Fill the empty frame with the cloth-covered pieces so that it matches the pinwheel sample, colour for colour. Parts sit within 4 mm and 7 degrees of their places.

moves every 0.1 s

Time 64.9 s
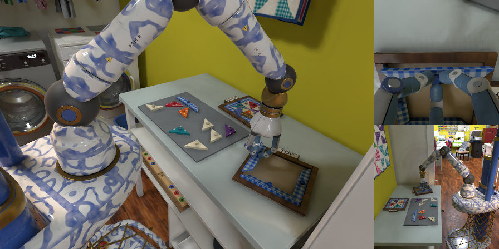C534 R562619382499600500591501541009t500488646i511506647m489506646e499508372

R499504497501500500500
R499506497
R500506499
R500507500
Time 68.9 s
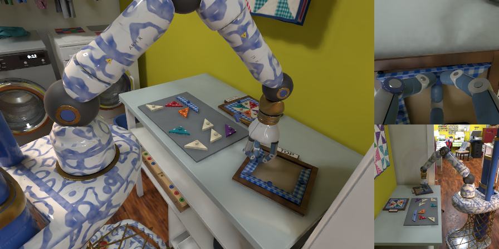C534 R562624381502600503593497536009t500490645i511508647m488507647e500509371

R499495501
R499492500m510496495
R500491500i491495496m509498496
R500493500
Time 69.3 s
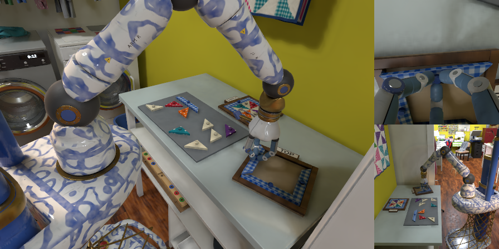C534 R562621382501600503593498536009t500488647i512506647m490506646e499507371

R500495500
hold
hold
Rt500504498i490497495m507497497
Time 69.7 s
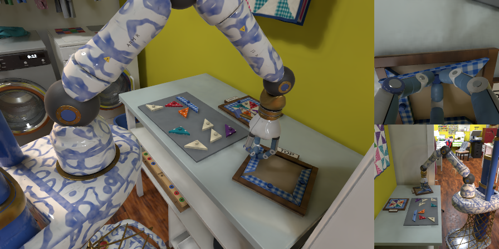C534 R562620382501600503593498536009t500488647i512506647m490507646e498507371

hold
hold
R500496500
R500493500500501500500
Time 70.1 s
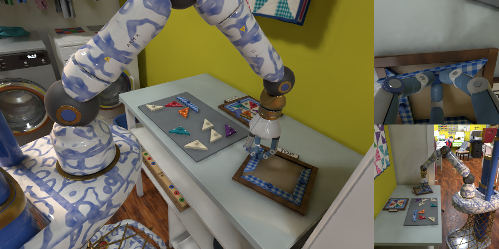C534 R562619382501600503593498536008t500488646i511506646m490506646e498507371

R500495500502507499500
R501499501504512498500t500503499i497498499m503497498
R500501500503510499500t500499501i502501502m499500501
Rt500502501i500500502m501499501
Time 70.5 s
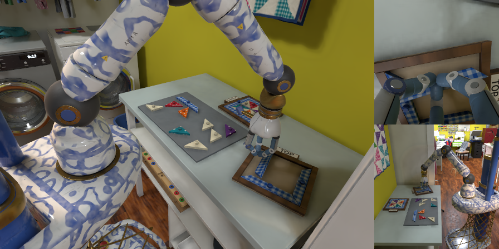C534 R562618382504600506597495524001t500491646i507504645m493504645e497505370

Rt500503501i499499502m502499502
Rt500504501i497498501m503498501
Rt500501499i499499499m501499499
Rt500505497i494496496m506496496
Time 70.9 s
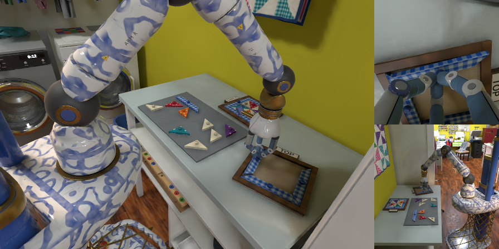C534 R562618382503600506597495524000t500492648i507504648m493504648e497505370

Rt500506497
Ri494497497
R501500500
R501501500500498500500t500501499i498499499m502499499
R502502500500495500500t500494500i504502500m495502500
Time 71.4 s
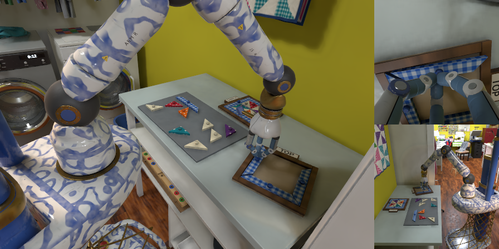C534 R562619382503600506597495525000t500493647i507504647m494504647e497506370

R503504501500491501500t500489500i509505500m491505500
R505505501499489502500
R504504501499491502500
R502504501500494501500
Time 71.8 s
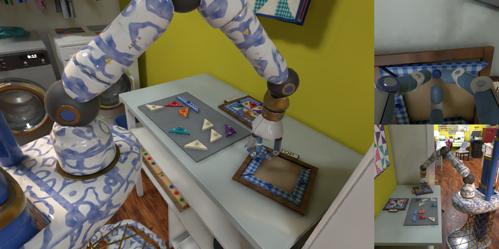C534 R564620382500600506593498537018t500482647i515509647m485508647e500508370

R501505500500497500500
R501508500
R500509501
R500508501
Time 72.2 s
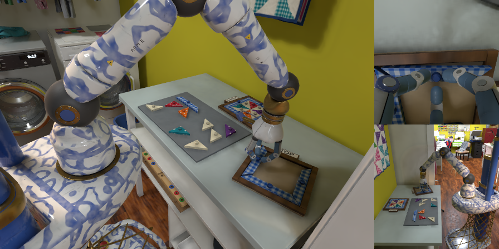C534 R564623382500600506592498540020t500482647i516509647m485509647e502510370

hold
R500501500
hold
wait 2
Rt500503500i497498500m503498500
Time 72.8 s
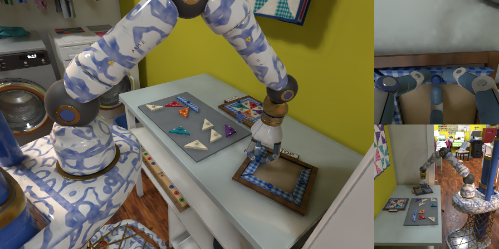C534 R564625383500600506592498540020t500482647i516509647m485509647e502511370

Rt500506500i496497500m505497500
Ri495497500
Rt500506500i495497500m505497500
Rt500501500i495497500m501499500
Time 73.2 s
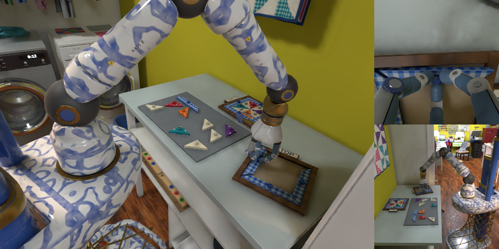C534 R564624382500600506592498540011t500487648i512506648m488507648e502511370

Rt500504498i496498497m505497497
R500501500t500507496i493496495m509495494
Rt500506497i494497496m508496496
Rt500504498i495497497m505497497
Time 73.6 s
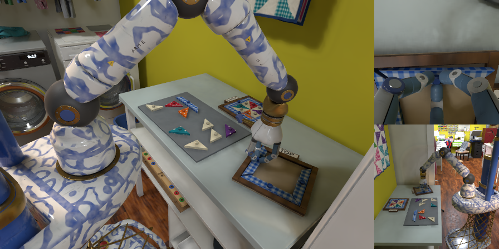C534 R564625382500600506592498540009t500488647i511506647m489507647e502511370

hold
hold
R500496500
R500491500
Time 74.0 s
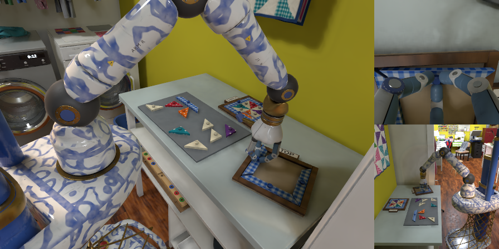C534 R564624382500600506592498540010t500488647i511506646m489507647e502510370

R497488498497498500500
R494489497495497500500
R495493498496498500500
R498497499
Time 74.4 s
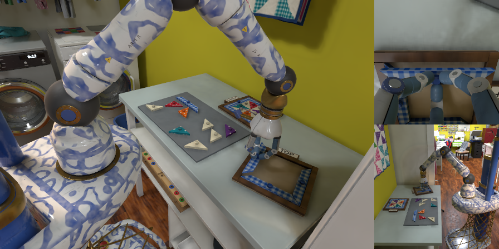C534 R562620381500600501591499542010t500488647i511506646m489507647e499508371

hold
hold
R500502500
R499504500499500501500
R499506500
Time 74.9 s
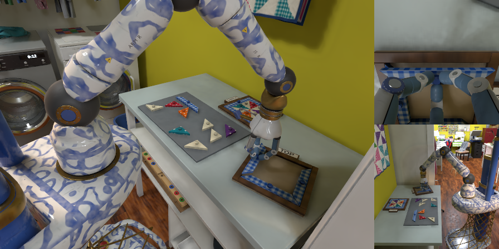C534 R562620381500600501591500542010t500488647i511506646m489507647e500508372

R500506500
R500506500
R500507500
R499507500
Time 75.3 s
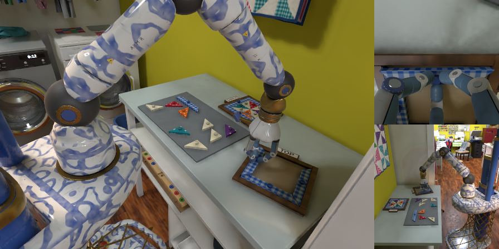C534 R562624381499600500591501542010t500488647i511506647m489507647e501509372

R498506500
R498505500
R499506500t500504498i494496497m505495498
R499506500t500505498i493495496m506495497
Ri492495496
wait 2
R499503500i493495496
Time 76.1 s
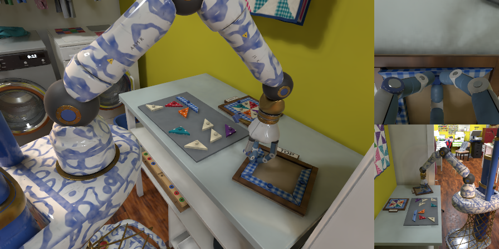C534 R562624381500600500591501542009t500488646i511507647m489507646e501510372

R499500500
R499496500
R499492500
R500490500t500505498i494496497m505496498
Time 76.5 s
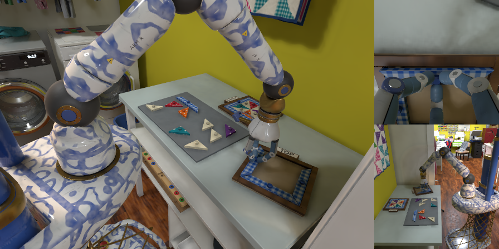C534 R562623381499600500591501542009t500488647i511506646m489506646e500509372

R500492500
R500495500
Rt500504498i495497498m505497498
R500499500
